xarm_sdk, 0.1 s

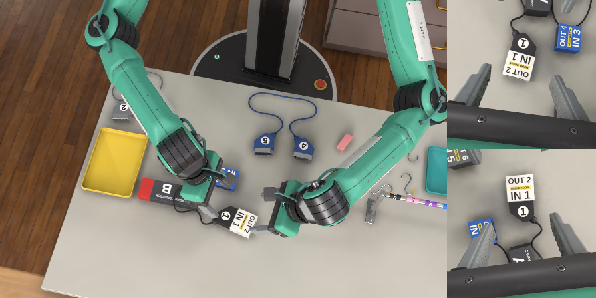R 716 69 140, 0 36 -93, 100 -1 -1, 70. L 717 171 125, 0 -58 -81, -100 1 0, 74. Camera 1152 226 1374, -40 -13 -90, -31 95 0
right.set_servo_cartesian([716.4, 68.8, 139.7, -179.5, -21.4, 89.4])
right.set_gripper_position(540)
left.set_servo_cartesian([716.9, 171.0, 124.6, -179.8, -35.8, -90.5])
left.set_gripper_position(575)

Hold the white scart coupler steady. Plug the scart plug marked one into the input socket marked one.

right.set_servo_cartesian([716.6, 65.3, 161.7, -179.4, -21.4, 89.4])
left.set_servo_cartesian([717.3, 177.0, 144.3, -180.1, -35.8, -90.4])
